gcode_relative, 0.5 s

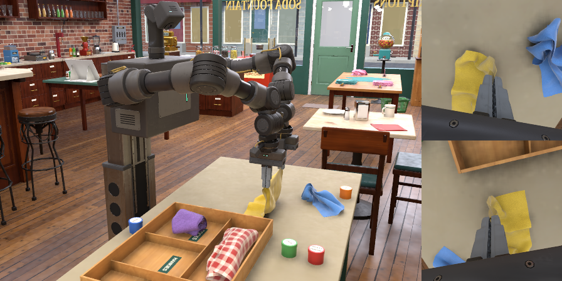R 553 -78 145, -1 0 -100, -99 -13 1, 2. L 527 130 143, -1 0 -100, 99 13 -1, 2. Base. Camera 1060 -1307 657, -49 83 -26, 86 51 0

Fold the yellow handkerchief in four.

T1 G91 G1 X15.6 Y2.4 Z-13.6 A0.0 B0.0 C0.0 S4.0
T2 G91 G1 X15.8 Y2.6 Z-13.4 A0.0 B0.0 C0.0 S0.0
